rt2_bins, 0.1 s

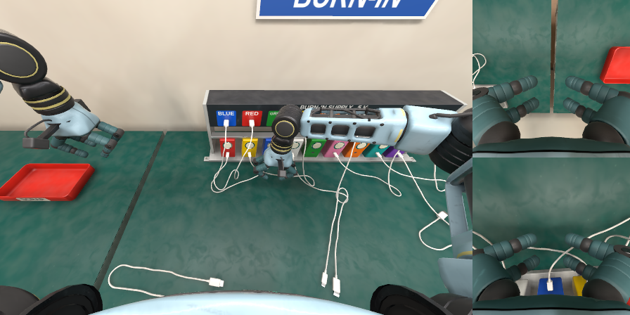R 432 -124 51, -8 2 -100, 7 100 1, 33, tips 19 -25 109, 19 25 109, -19 25 110, -19 -25 110. L 400 346 211, 0 0 -100, -1 100 0, 34, tips 19 25 110, 19 -25 109, -19 -25 109, -19 25 110. Base. Head 0 50. Camera 130 1 516, 64 0 -77, 0 -100 0

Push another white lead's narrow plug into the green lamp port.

0 119 139 128 128 127 106 178 128 128 128 128 128 128 128 128 128 128 128 128 128 128 128 128 128 128 178 128 128 128 128 128 128 128 128 128 128 128 128 128 128 128 128 128
